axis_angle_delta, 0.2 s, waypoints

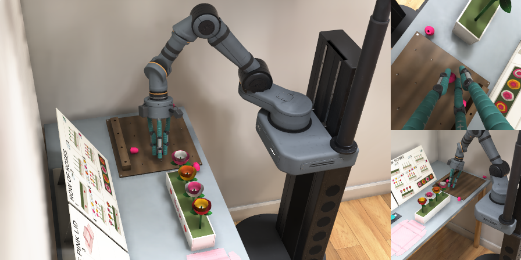R 502 -76 48, 5 35 -93, 19 92 35, 27. Base. Camera 820 1332 1332, -23 -74 -63, -96 27 5

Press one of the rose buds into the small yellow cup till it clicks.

position: -0.4 1.1 0.2; rotation: 0.98 -0.22 -0.03 19.2; gripper: 2.5
base: 0.0 0.0 0.0
